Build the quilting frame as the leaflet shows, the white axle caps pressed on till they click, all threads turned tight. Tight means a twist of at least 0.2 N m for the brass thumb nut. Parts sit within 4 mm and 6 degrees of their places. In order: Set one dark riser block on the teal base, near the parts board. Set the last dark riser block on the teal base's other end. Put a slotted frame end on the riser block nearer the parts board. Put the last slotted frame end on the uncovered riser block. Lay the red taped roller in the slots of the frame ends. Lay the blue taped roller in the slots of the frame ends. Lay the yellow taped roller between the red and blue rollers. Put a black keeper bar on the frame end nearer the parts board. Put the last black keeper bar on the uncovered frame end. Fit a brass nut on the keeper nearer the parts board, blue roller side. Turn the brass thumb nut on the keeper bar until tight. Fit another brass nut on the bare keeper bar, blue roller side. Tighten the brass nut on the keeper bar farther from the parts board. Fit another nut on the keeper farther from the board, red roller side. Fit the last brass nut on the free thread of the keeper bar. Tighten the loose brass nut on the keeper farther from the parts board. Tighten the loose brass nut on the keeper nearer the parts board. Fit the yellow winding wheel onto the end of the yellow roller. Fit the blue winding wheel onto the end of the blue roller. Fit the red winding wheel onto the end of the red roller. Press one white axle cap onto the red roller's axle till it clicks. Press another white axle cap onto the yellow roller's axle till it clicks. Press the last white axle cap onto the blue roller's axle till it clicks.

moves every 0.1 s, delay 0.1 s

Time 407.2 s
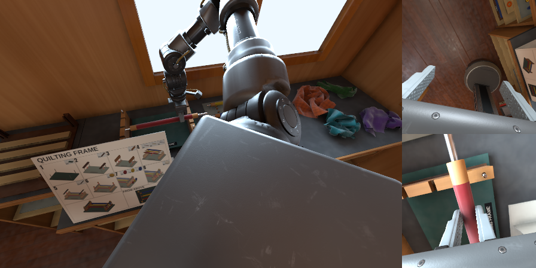C553 R474639377501600501526500403023e517526383 L353573209500600500544500590110e391495160 E436553

R486505496
hold
R501499501499500501500
hold
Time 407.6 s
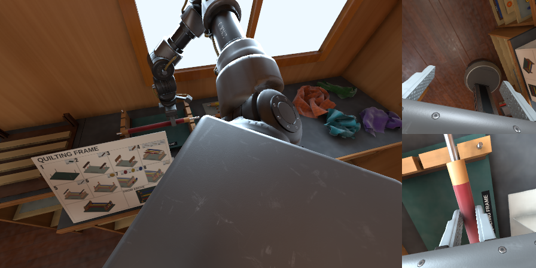C553 R466642375501600500526500403023e507527382 L353573209500600500544500590110e391495160 E436553

hold
R499503500501500499500
R500506500501500498500
R501509500501499497500
